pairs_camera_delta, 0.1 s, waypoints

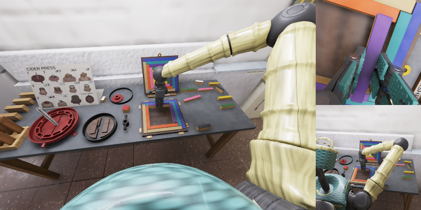R 9 -13 785, -2 68 73, -12 -73 67, 21. Base. Camera 1347, 0 -68 -73

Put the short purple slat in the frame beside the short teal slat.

position x=+1 y=+8 z=+9 grip=-8 | base forward=+0 left=+0 turn_left=+0.0
